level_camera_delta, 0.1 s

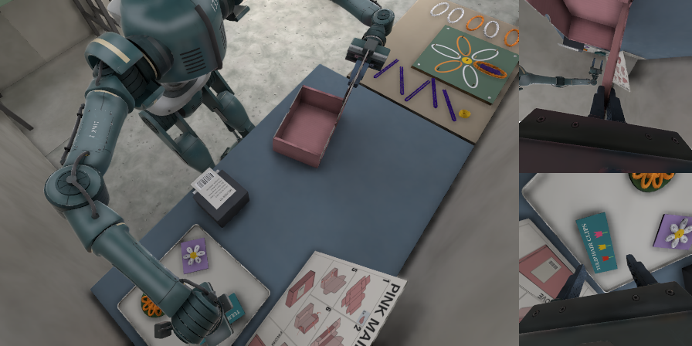R -122 700 -17, 0 100 2, -52 -1 85, 73. L 255 591 581, -46 26 -85, 88 3 -47, 6. Base. Camera 782, -3 90 44, 100 4 0

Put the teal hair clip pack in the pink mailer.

R497512492499499500500 L500502500501500500499 B500500500
